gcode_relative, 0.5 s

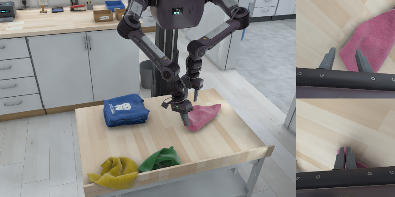R 604 -136 843, 31 24 -92, -87 -32 -38, 3. L 441 -47 877, 6 0 -100, 79 61 5, 46. Base. Camera 1559 -629 1713, -79 24 -56, 28 96 2

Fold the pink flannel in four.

T1 G91 G1 X1.0 Y-1.3 Z-0.1 A5.8 B2.6 C5.0 S0.0
T2 G91 G1 X5.9 Y-1.6 Z-8.3 A0.6 B1.8 C-19.2 S46.2
